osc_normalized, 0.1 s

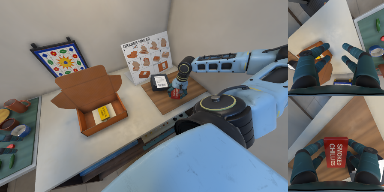R 292 -470 73, 0 0 -100, 78 63 0, 50, tips 19 -33 131, 19 33 131, -19 33 131, -19 -33 131. L 470 260 201, 0 -26 -97, 64 74 -20, 30, tips 19 23 131, 19 -23 131, -19 -23 131, -19 23 131. Base. Head -40 52. Camera 110 -49 579, 47 -39 -79, -64 -77 0

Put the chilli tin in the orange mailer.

[0.001, -0.001, 0.015, 0.000, 0.000, 0.000, 0.37, 0.000, 0.000, 0.000, 0.000, 0.000, 0.000, 0.000, 0.000, 0.000, 0.000, 0.000, 0.000, 0.000, 0.000, 0.000, 0.000, 0.000, 0.000, 0.47, 0.000, 0.000, 0.000, 0.000, 0.000, 0.000, 0.000, 0.000, 0.000, 0.000, 0.000, 0.000, 0.000, 0.000, 0.000, 0.000, 0.000]
